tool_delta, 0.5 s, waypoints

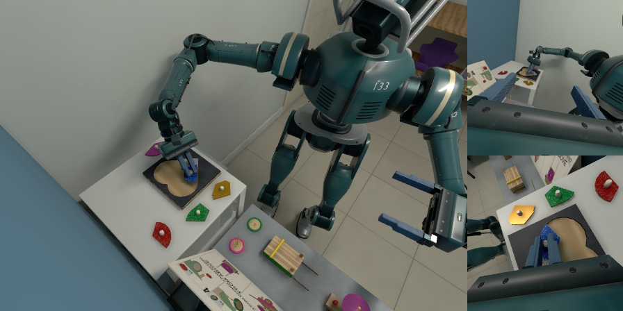R -118 683 459, 36 81 -46, -80 1 -60, 12. L 354 464 254, -83 7 55, 55 -4 83, 110. Base. Camera 1619, 3 79 61, 100 -3 0

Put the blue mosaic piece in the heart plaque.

R496500505501500498488 L500500500 B500500500
